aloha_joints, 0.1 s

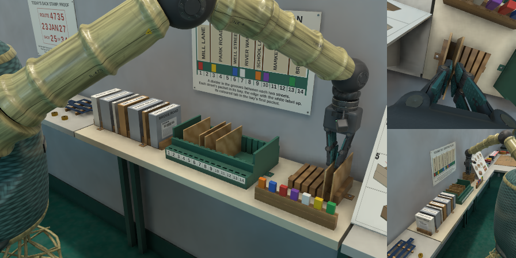R joints 125 11 11 67 -18 -61 -25, 941 -279 106, -1 0 -100, -51 86 0, 10. Torso joints 510. Base. Camera 294 -976 585, 30 87 -40, 94 -33 -3
[2.185, 0.195, 0.192, 1.162, -0.309, -1.063, -0.432, 0.09, 0.510, 0.000, 0.000, 0.000]

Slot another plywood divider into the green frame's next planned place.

[2.184, 0.195, 0.192, 1.166, -0.309, -1.057, -0.431, 0.09, 0.510, 0.000, 0.000, 0.000]
